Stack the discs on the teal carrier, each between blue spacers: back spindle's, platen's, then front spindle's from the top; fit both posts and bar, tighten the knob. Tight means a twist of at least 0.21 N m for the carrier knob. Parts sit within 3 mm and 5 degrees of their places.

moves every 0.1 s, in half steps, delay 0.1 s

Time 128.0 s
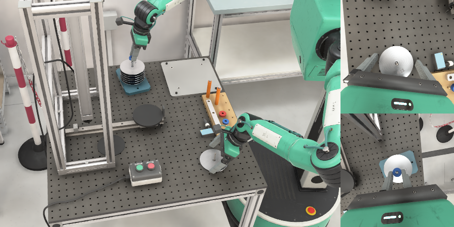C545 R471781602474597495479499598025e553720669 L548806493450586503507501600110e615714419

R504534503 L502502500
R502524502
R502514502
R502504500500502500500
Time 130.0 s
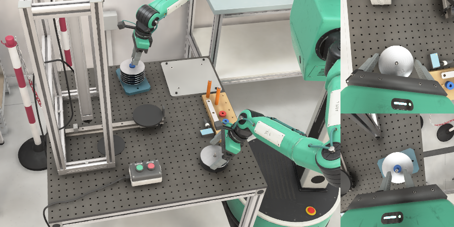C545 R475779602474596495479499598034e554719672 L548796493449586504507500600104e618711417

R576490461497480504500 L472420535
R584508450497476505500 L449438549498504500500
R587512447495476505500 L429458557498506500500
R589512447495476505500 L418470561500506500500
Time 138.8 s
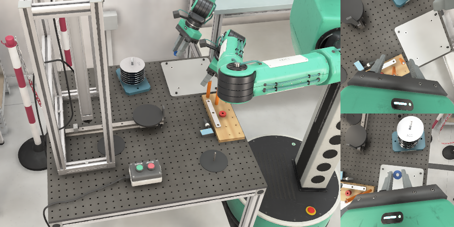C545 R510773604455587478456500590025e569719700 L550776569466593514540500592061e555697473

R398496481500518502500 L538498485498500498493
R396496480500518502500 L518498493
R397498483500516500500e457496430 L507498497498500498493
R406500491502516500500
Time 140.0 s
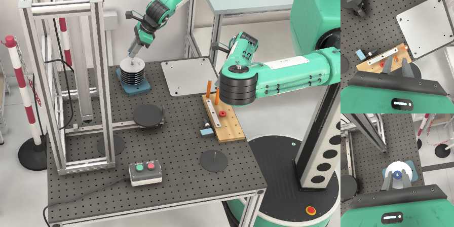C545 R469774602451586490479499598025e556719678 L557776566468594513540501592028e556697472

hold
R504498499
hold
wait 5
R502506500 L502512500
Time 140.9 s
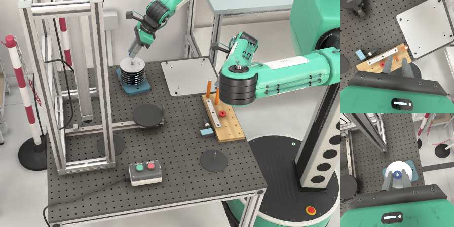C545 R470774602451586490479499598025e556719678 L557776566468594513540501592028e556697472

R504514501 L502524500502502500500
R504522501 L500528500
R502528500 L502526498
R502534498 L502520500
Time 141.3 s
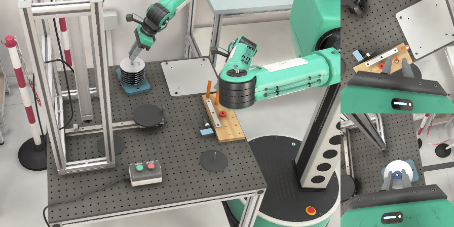C545 R470779602451586490479499598025e557722678 L557782566468594514541500591028e555702472

R502536498 L502514500
R502528500 L502506500
R502516500500502500500 L502502500
hold
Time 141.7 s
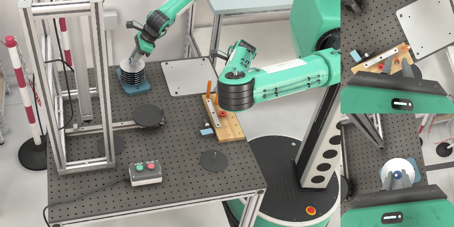C545 R470786602451586490479499598025e557725677 L557784566468594514541500591028e555703472

hold
hold
R502498500500500500515 L502498500500500500493
R502498500500500500509
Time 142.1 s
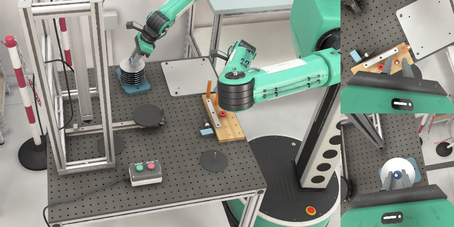C545 R470786602451587491480499598031e557725677 L557784566468594514541500591027e555703472

hold
L502498498500500500493
hold
L502500500500500502497
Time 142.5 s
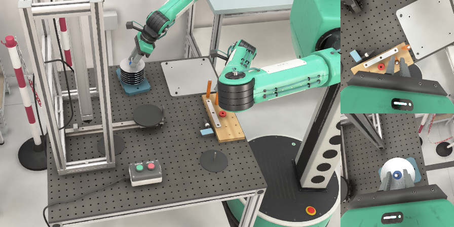C545 R470786602451587491480499598034e557725677 L557784566468594514541500591015e555703472

hold
L502500500500500500500
hold
hold
R506490499 L502490500500500500494
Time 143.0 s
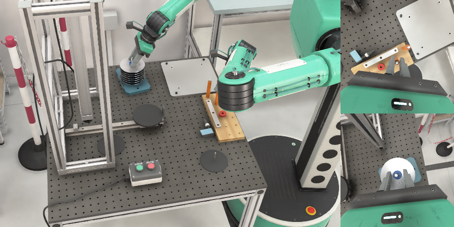C545 R470786602451587491480499598034e557725677 L557784566467593514541500591014e555703472

R512482502 L502478500
R519470506 L502464500
R527462506 L502452500
R538460512 L500432500
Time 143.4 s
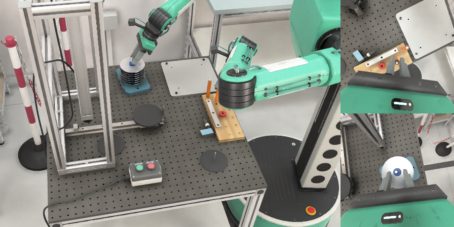C545 R473780603451586491480499598034e558723680 L557777566467593514541500591014e556699471

R551464519500500498500 L493416503
R566474528e523482548 L463422511500498500500
R577486534501498496494 L433444517
R582496539501498494500 L414470521500498500500
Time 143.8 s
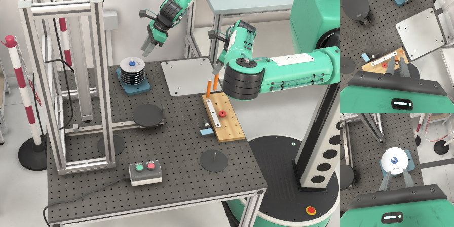C545 R487774608452587490479499598028e563719691 L549761568468594514540500592014e558688470

R586498540 L403488523
R588498539501500494500 L401496524500496500500
R591498535503498495500 L401496524
R595498524503498495500e536490544 L401494522502496502500e485508534
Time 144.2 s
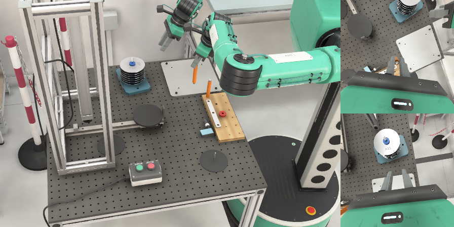C545 R506774617455589491478499598028e573719704 L527760573468594513538500592014e555690475

R598498510501498494500 L401496522e484508538
R594496479502498492500 L401496522500498502500e483510543
R587498453502498492500 L399500522500498502500e482514547
R572498427502498492500 L400508520502496502500e481520551
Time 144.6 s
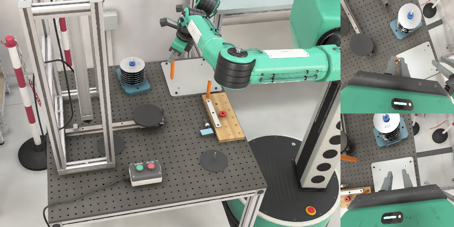C545 R526773613458590491477499597028e575717707 L505759579468594512536500593014e552691484

R557496412 L404518521
R549496404503498495500 L410536522500498502500
R547496403501498494500 L418548522500498502500
R546500405501498494500 L433558519
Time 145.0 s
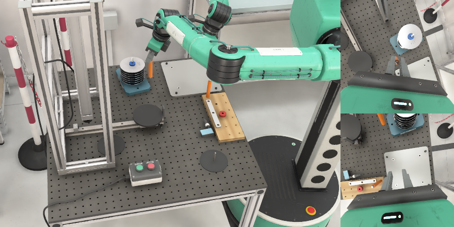C545 R537773593462592491476499597028e563720690 L484767584468594512534500594014e548699497

R545504409501498494500 L450558514
R548518424e466514419 L469546510e492532537
R548532445501500496500e479524443 L485530505
R537530469e491524465 L495512503
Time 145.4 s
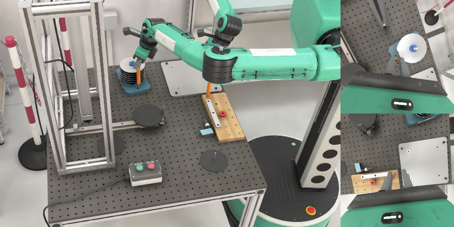C545 R547777577466594492475499597028e555724673 L476777586467594512534500594014e547706504

R523522486
R511510494
hold
hold
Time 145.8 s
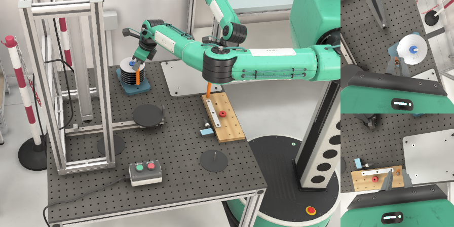C545 R550780575466594492475499597028e554726670 L476777586467594512534500594014e547706504

hold
hold
hold
R500500500
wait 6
R502506500 L502504500
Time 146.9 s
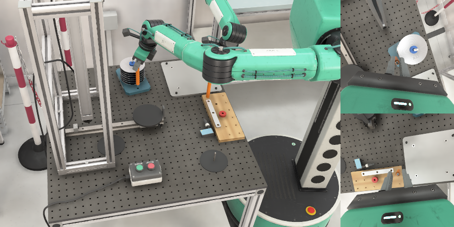C545 R549780575466594492475499597028e555726670 L476777586467594512534500594014e547706504

R500516500 L502510500
R500520498 L502514498
R500518498 L502514498502500500500
R502512498 L502512498
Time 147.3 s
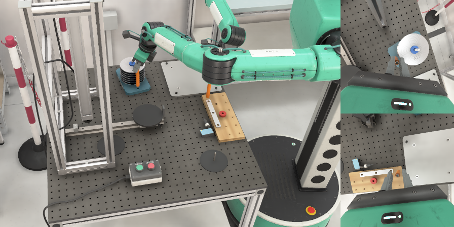C545 R549784575466594492475499597028e555728670 L476781586467594512534500594014e547708505

R502508500 L502510498
R502504500 L502510500
L504510501
L502508498
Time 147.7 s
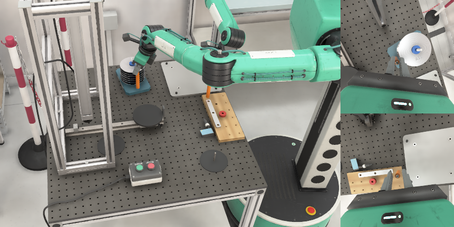C545 R549786575466594492475499597028e555729670 L476783586467594512534500594013e547710505

L502506498
hold
hold
R500500500500498498493 L502504500500500500514
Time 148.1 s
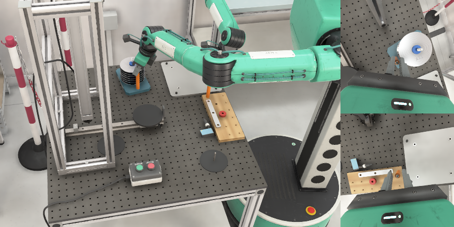C545 R549786575466594492475499597028e555729670 L476784586467594513534500594014e547710505

L502504500500500500510
R502498500500500500493
hold
R502498498500500500497
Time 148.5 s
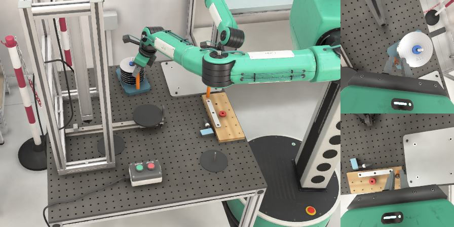C545 R549786575467594492475499597015e555729671 L476785586467594513534500594024e547710505

R502498498 L502496498
hold
hold
R502488498500500502494 L502484498
R502478500 L505468497500498500500
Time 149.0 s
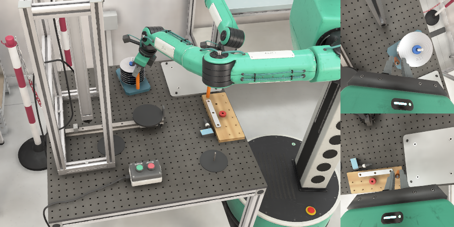C545 R549785575467594492475499597014e555729670 L476783586467594513534499594024e547710505

R502464500 L519452490500490498500
R504448501e500490502 L532446482503478496500e503464478
R502426502e493458505 L542460476505470495500e504466470
R495414513e494436511 L547482471505466495500
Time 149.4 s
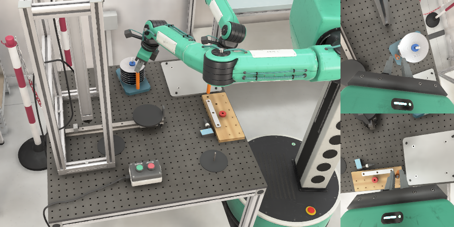C545 R549776575467594491474500597014e554723671 L480774584467594510523498597024e547702499

R477424540 L552498468504464493500
R461450568 L549506469504464493503
R451476586500502500500 L551512472503464495500
R446490591 L551512472505464495500
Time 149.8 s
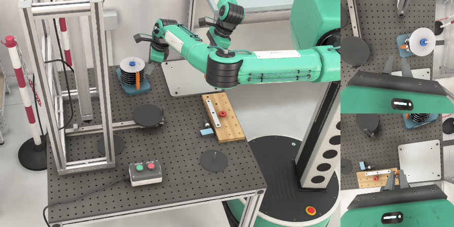C545 R542762586466594492475500597014e559715685 L491775577469595505496493600027e549701492

R444496591500502500500 L552510468506464493500
R444496591 L552510468506464493500
R441496588e548492563 L551512470504464493500
R434496580502502502500e540492551 L551512470504464493500
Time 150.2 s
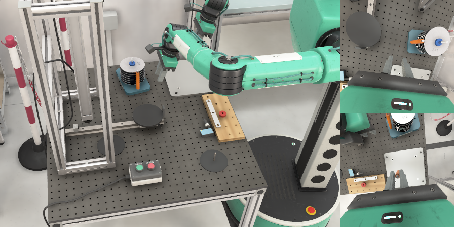C545 R530762606467594492476500597014e570714702 L502777570472596501468490594027e551702484

R424496570e526494530 L551510470506464493500
R416496560500502500500e515496517 L550510467505464495500
R407496546500502500500e498500498 L552512468503464495500
R399496532e483498482 L552512468504464493500
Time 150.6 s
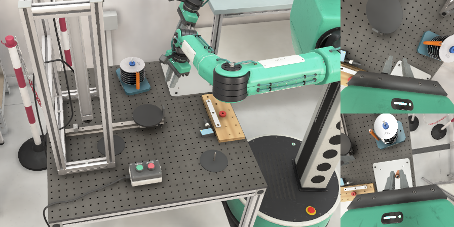C545 R512761622467594493477499597014e574713706 L513780564477597498443488581027e553703478

R396494519502502502500 L549510469506464493500
R396496509 L552512468506464493500
R396500501500502502500 L551508470505464495500e511504476
R397510493 L553510470503464495500
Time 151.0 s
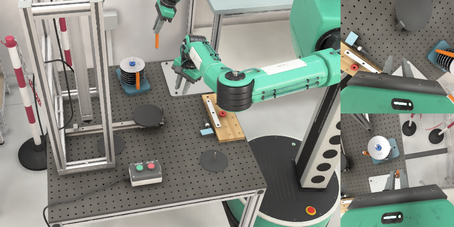C545 R488761626467594494478499598014e567712698 L523783557482598496422489562027e556704471

R403528484 L551510470504464493500
R415548474500502502500 L551512470506464493500
R436560464 L551510470505462495500
R457562462 L553510470504464493500
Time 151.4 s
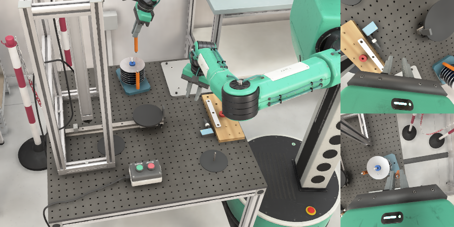C545 R468770623467594494479499598014e558717683 L534785550488599496408490537027e560707463

R478550469 L553510472506464493500
R490530480 L552512474505464495500
R498514489 L552516474503464495500
R503504495 L550522474504464493500e521514470
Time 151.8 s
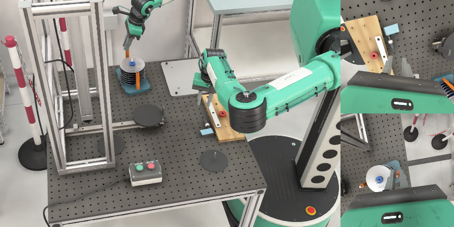C545 R462779618466594494479499598014e556721677 L545788544493600497401493510027e565711456

L548532473506466493500
L546538473505468495500
L537534481503474496500
L525526489501484496500
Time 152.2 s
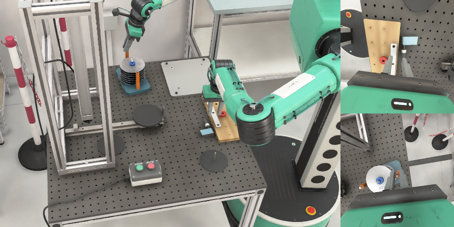C545 R463779617466594494479499598014e556721677 L555796538498600500401498484027e570716449

L511512494500494498500
hold
L502498500500500500500
hold
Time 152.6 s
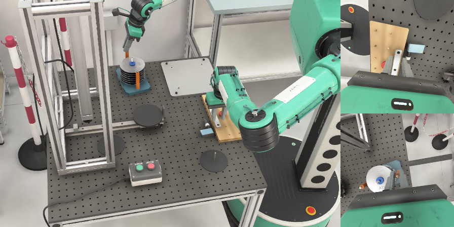C545 R463779617466594494479499598014e556721677 L557798537499600500402499479027e571717449

hold
hold
hold
R504496501 L500500502
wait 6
R502504500 L502508500
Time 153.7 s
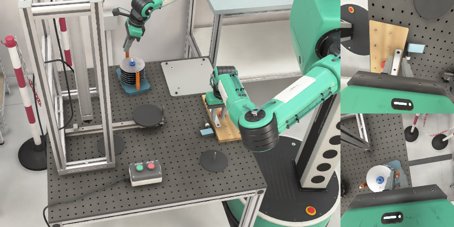C545 R463779617466594494479499598014e556721677 L557799537499600500402499479027e571717449

R502510502502500500500 L502516498
R502514502502500498500 L502518500
R502512500 L502516500
R502512500 L502514500
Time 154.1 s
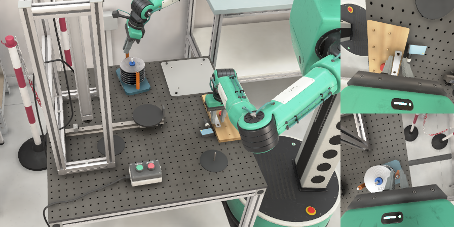C545 R463782617467594495479498598014e556722676 L557803537499600500402499480027e570720449

R502510500 L502508500
R502510500 L502504500
R504510501
R504508501
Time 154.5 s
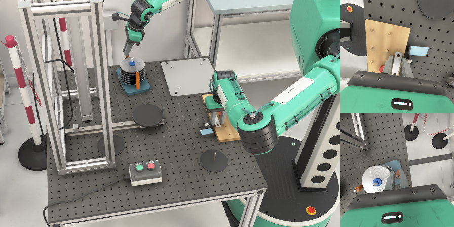C545 R463785618466594495479498598014e556724675 L557804537499600500402499479027e571721449

R502504500
hold
hold
R502502500500500500514 L500500500500500500493
R502502500500500500510
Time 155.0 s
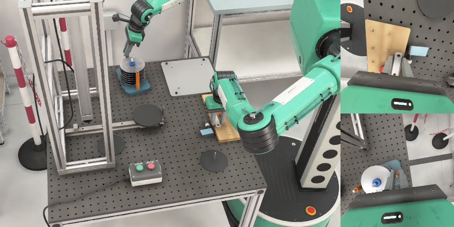C545 R463786618466594495479498598014e556724675 L557804537499600500402499479027e571721449

L502498500500500500496
hold
hold
hold
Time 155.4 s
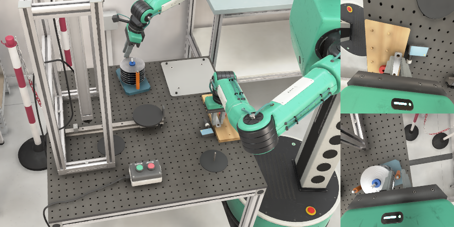C545 R463786617466594495479498598024e556724675 L557804537499600500402499479020e571721449

R502484502 L502486502500500502492
R508470502 L497470504
R537468500502492498500 L481448510
R570478498505484497500 L463434519
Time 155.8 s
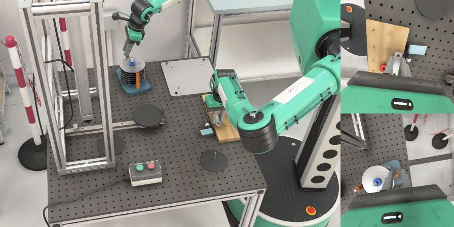C545 R464783617467594495478498598024e557722678 L556800538498600500402498479019e570718450

R594488499505478495500 L439438528500498500500e473464531
R609498498505474495500 L418452532500496500500e467468542
R613504497506472493500 L405462533500496500500
R615506497506470493516e531496549 L403468533500494500500
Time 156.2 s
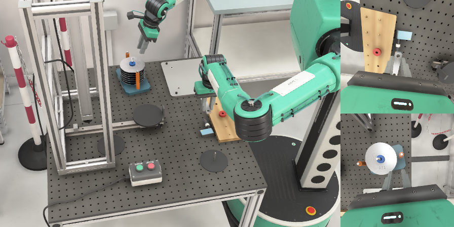C545 R485781617470595493462495592024e564721691 L541788544499600500403499478019e564711457

R615504495506470493500e529492545 L403468535502494502500
R617502496506472493500 L404468537502494502500
R617504490506472491500 L407470544500494502500
R612504481506470491500 L412470551500494502500
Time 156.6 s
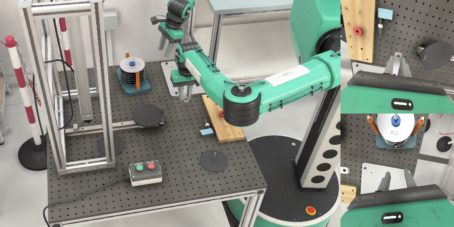C545 R510782616477597492442493582040e570720701 L519781552500600500404500473019e556709470

R607504465508468493500 L414470558502496502500e464492584
R601506447508468493500e485500483 L419470563502496502500e469490590
R588504429508468491500 L425468568502494502500e469492598
R573502415508468491500 L428470573500494502500
